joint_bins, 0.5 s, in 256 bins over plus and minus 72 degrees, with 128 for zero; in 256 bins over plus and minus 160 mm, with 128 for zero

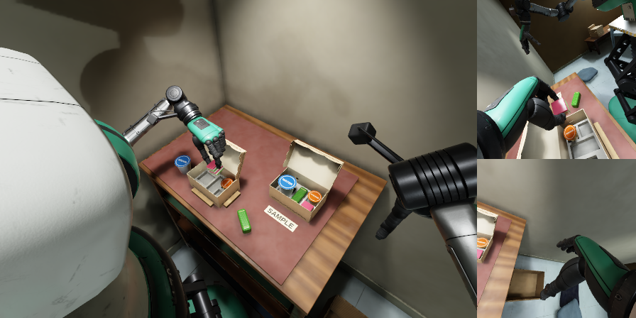R joints 84 37 -64 111 -126 96 -117, 509 -81 296, 0 0 -100, 100 0 0, 96, tips 15 -12 123, 21 106 124, 4 106 125, -13 107 122, -28 104 102. L joints -21 41 40 117 110 -96 -61, 293 323 171, 1 -39 -92, -33 87 -37, 17, tips 15 -23 124, 15 -67 125, 7 -44 67, -10 -41 59, -21 -41 54. Torso joints 288. Base. Camera 180 -144 687, 26 63 -73, 89 -45 -7

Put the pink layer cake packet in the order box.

128 128 128 128 128 128 128 255 128 128 128 128 128 128 128 128 128 128 128 128 128 128 128 123 120 125 125 123 129 115 7 128 128 128 128 128 128 128 128 128 128 128 128 128 128 128 128 128 128 128
